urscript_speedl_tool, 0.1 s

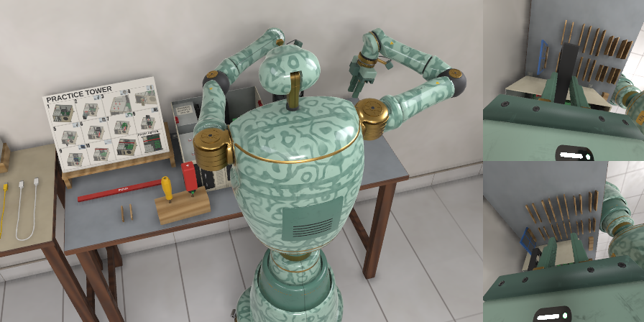R 346 1157 1500, -27 96 -6, 24 1 -97, 28. L 109 1173 1598, 24 97 5, 23 0 -97, 24. Base. Camera 2238, -4 70 71, 100 6 0

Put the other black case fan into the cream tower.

speedl(in_tool([0.000, 0.000, 0.000, 0.00, 0.00, 0.00]), a=5) # right
rq_move(190) # right
speedl(in_tool([-0.080, -0.044, -0.217, 0.00, 0.00, 0.00]), a=5) # left
rq_move(255) # left
set_base([0.000, 0.000, 0.00])
